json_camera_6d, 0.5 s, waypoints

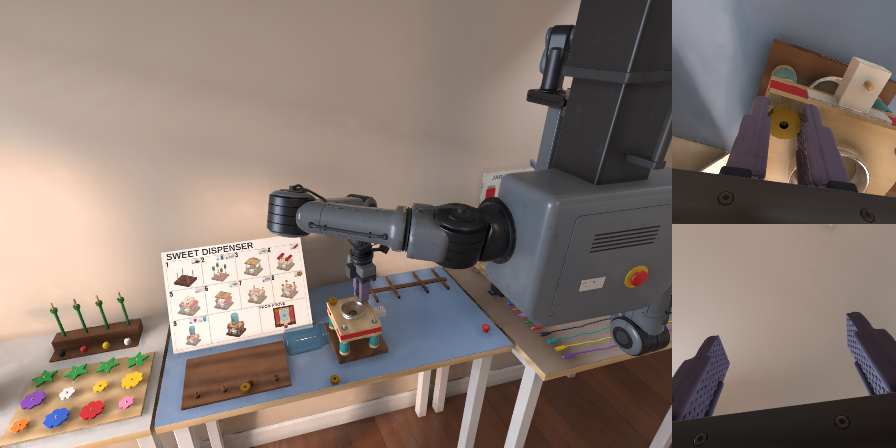R 608 -171 1287, -28 -67 69, -86 50 14, 94. L 77 215 1185, 2 90 45, 41 40 -82, 24. Base. Camera 845, -2 -90 -44
{"right": {"position": [0.608, -0.171, 1.287], "rotation": [0.436, 0.547, 0.714, -0.856, 0.498, 0.142], "gripper": 0.094}, "left": {"position": [0.077, 0.215, 1.185], "rotation": [0.910, -0.203, 0.362, 0.414, 0.397, -0.819], "gripper": 0.024}, "base": [0.000, 0.000, 0.000]}

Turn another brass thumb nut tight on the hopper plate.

{"right": {"position": [0.608, -0.171, 1.287], "rotation": [0.436, 0.544, 0.717, -0.856, 0.498, 0.142], "gripper": 0.094}, "left": {"position": [0.077, 0.215, 1.185], "rotation": [0.986, 0.053, -0.159, -0.166, 0.443, -0.881], "gripper": 0.000}, "base": [0.000, 0.000, 0.000]}
